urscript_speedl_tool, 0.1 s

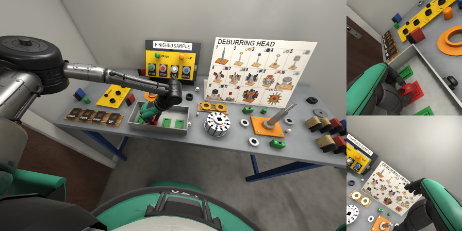R 301 -9 269, 0 100 0, 15 0 99, 96, tips 15 -12 123, 21 106 124, 4 106 125, -13 107 122, -28 104 102. L -103 456 312, -2 100 -1, 99 1 -16, 5, tips 15 -33 124, 15 -61 125, 7 -45 62, -10 -43 56, -22 -42 51. Base. Head 9 49. Camera 487, -1 81 59, 100 1 0

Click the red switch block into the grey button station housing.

speedl(in_tool([0.000, 0.000, 0.000, 0.00, 0.00, 0.00]), a=5) # right
rq_move(0) # right
set_thumb([0.000, 0.000, 0.000]) # right
set_index([0.000, 0.000, 0.000]) # right
set_middle([0.000, 0.000, 0.000]) # right
set_ring([0.000, 0.000, 0.000]) # right
set_little([0.000, 0.000, 0.000]) # right
speedl(in_tool([0.000, 0.000, 0.000, 0.00, 0.00, 0.00]), a=5) # left
rq_move(255) # left
set_thumb([-0.005, 0.057, 0.021]) # left
set_index([-0.011, -0.056, 0.025]) # left
set_middle([0.000, 0.000, 0.000]) # left
set_ring([0.000, 0.000, 0.000]) # left
set_little([0.000, 0.000, 0.000]) # left
set_base([0.000, 0.000, 0.00])
set_head([0.00, 0.00])
